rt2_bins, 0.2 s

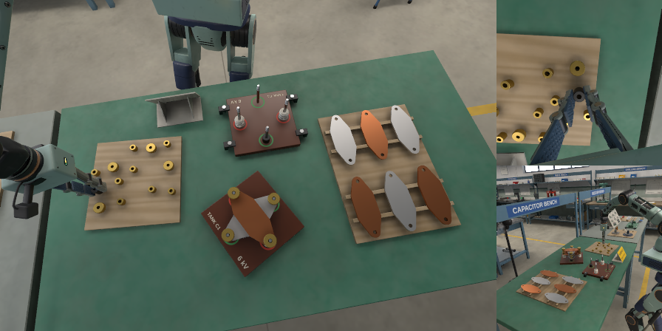R 650 -103 43, 0 0 -100, 58 -82 0, 20. Base. Camera 687 334 602, -31 -10 -94, -22 97 -3

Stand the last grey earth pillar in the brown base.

0 126 130 156 128 128 128 255 128 128 128
